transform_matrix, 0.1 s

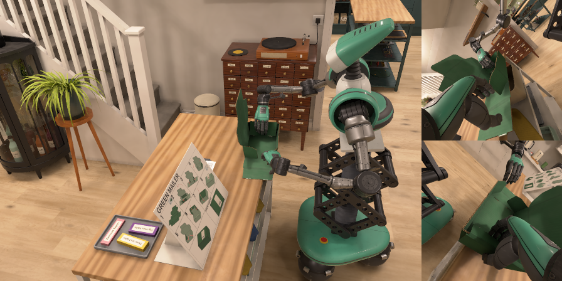R 457 -67 845, 0 -8 -100, -6 99 -8, 42, tips 15 18 125, 21 74 125, 4 76 125, -13 73 121, -28 72 109. L 385 266 852, 31 -35 -88, -18 89 -42, 50, tips 15 -14 124, 22 -79 125, 4 -80 125, -12 -80 122, -27 -82 109. Base. Camera 248 1603 1884, 25 -80 -55, -96 -26 -6
right matrix: -0.998 -0.065 0.002 0.457 -0.065 0.995 -0.078 -0.067 0.003 -0.078 -0.997 0.845; gripper: 0.042; thumb: 0.015 0.018 0.125; index: 0.021 0.074 0.125; middle: 0.004 0.076 0.125; ring: -0.013 0.073 0.121; little: -0.028 0.072 0.109
left matrix: -0.932 -0.183 0.313 0.385 -0.292 0.891 -0.348 0.266 -0.215 -0.415 -0.884 0.852; gripper: 0.050; thumb: 0.015 -0.014 0.124; index: 0.022 -0.079 0.125; middle: 0.004 -0.080 0.125; ring: -0.012 -0.080 0.122; little: -0.027 -0.082 0.109
base: 0.000 0.000 0.000

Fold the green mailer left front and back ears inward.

right matrix: -0.998 -0.065 -0.001 0.457 -0.065 0.994 -0.083 -0.067 0.007 -0.082 -0.997 0.842; gripper: 0.027; thumb: 0.014 0.026 0.124; index: 0.020 0.073 0.125; middle: 0.004 0.073 0.125; little: -0.028 0.073 0.109
left matrix: -0.952 -0.153 0.266 0.343 -0.250 0.889 -0.384 0.258 -0.177 -0.432 -0.884 0.845; gripper: 0.051; thumb: 0.015 -0.015 0.124; index: 0.021 -0.079 0.125; ring: -0.012 -0.081 0.122; little: -0.027 -0.082 0.110
